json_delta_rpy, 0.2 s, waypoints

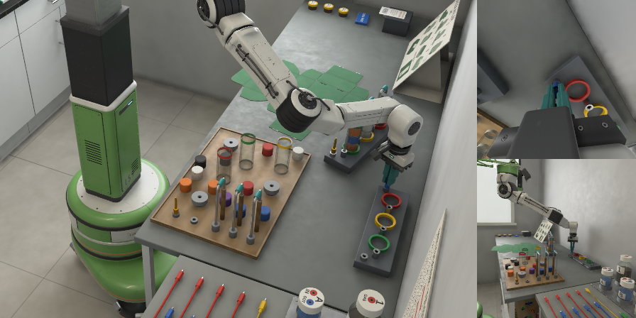R 896 48 878, 0 0 -100, 89 -46 0, 9. Base. Camera 931 -1434 2121, -26 71 -65, 92 38 6

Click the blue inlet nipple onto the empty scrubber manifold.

{"arm": {"position": {"x": -0.9, "y": -0.4, "z": -12.2}, "grip": 0.00}, "base": {"forward": 0.1, "left": 0.0, "turn_left": 0.0}}
